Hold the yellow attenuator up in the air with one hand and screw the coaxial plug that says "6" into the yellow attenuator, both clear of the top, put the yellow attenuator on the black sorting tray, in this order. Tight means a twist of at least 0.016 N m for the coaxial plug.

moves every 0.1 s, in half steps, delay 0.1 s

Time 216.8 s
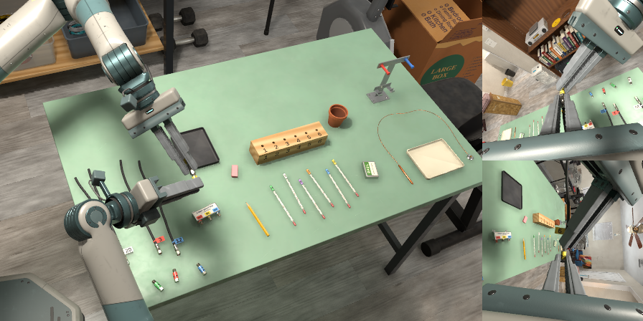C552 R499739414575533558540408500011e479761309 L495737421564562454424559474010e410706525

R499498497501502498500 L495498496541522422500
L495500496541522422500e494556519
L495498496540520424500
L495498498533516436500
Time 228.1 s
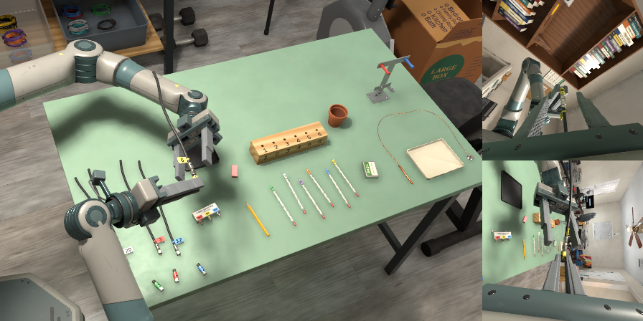C552 R500739414575532557540408499011e479761310 L496738421505474404575437521066e415758522

L496498498502500496460
L498498499506502485460
L498496499513506471482
L499496497522510451500
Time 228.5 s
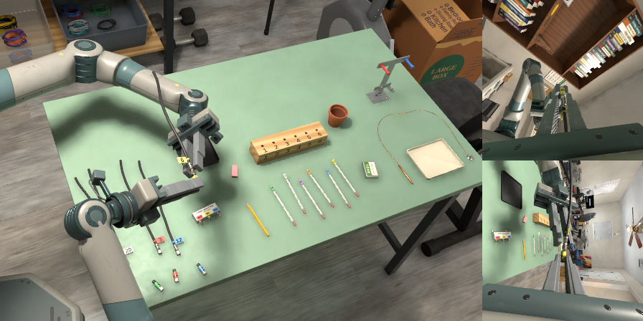C552 R499739414575532557540408499011e479761310 L496738422502476403571432518010e416757521

L499496497530514437500e551448468
L499496497535518426500
L499494497537518422500
L499496497537518420500
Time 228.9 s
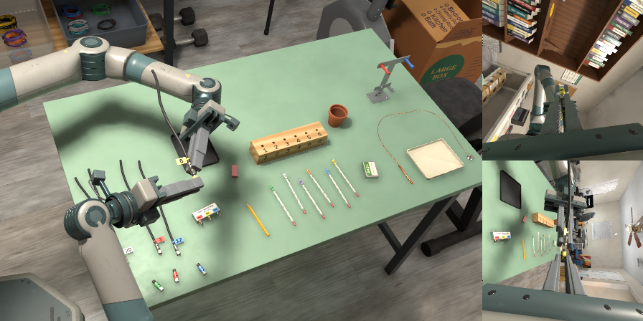C552 R500739414576532557540408499011e479761310 L496738422488495401543410500010e424748517

L499496497537518420500
L499494497537518420500
L497494497537518420500
L497494497537518420500
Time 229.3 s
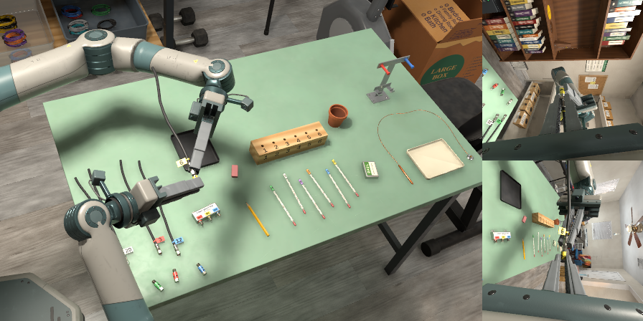C552 R500739414575532557540408498011e479761310 L496737421482522404500402478010e429738513

L497494497537518420500
L496494498537518420500e501436498
L496494498537520420500
L496494498537520420500
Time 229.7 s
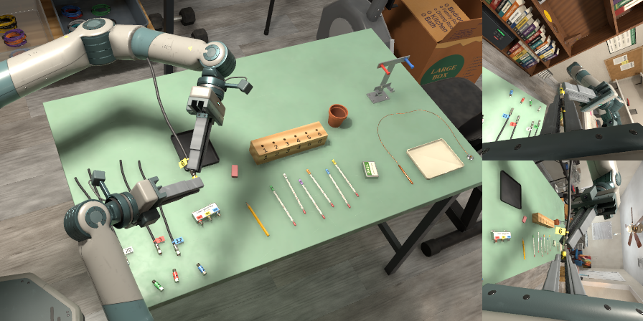C552 R500739414575532558540408499011e479761309 L496737421489548413457419461010e429728513

L496494498537520420500
L497494497536518419500
L495494496536518419500
L495494496536518419500e470462524
